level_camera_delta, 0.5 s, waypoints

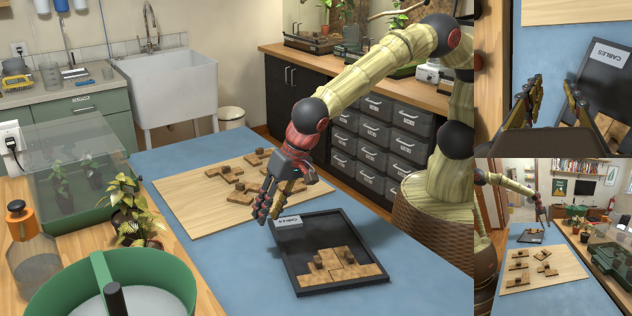R 40 613 915, -36 93 5, 80 28 53, 40. Base. Camera 1524, -3 44 90, 100 6 0

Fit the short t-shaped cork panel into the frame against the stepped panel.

R433498631506446537500 B500500500
